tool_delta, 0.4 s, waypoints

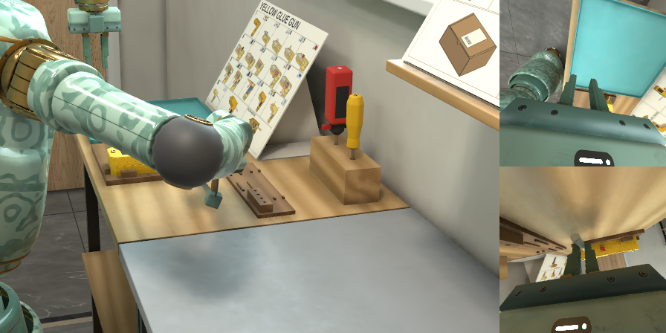R -79 572 1418, -23 63 74, -95 0 -30, 10. L -336 456 1795, 0 100 0, 96 0 29, 25. Base. Camera 616, 1 36 93, 100 -2 0

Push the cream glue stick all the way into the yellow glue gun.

R493500509500500500490 L500500500 B500500500
